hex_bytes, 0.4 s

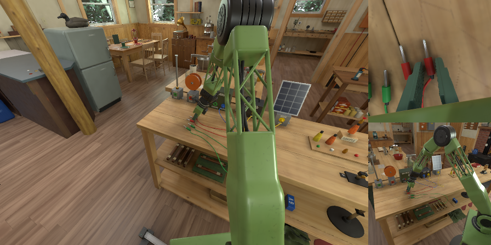R 74 620 830, -32 93 20, 52 0 85, 22. Base. Head -6 38. Camera 1502, 0 62 79, 100 0 0

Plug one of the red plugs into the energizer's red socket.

7FD8008158068007F6D76800800800800800
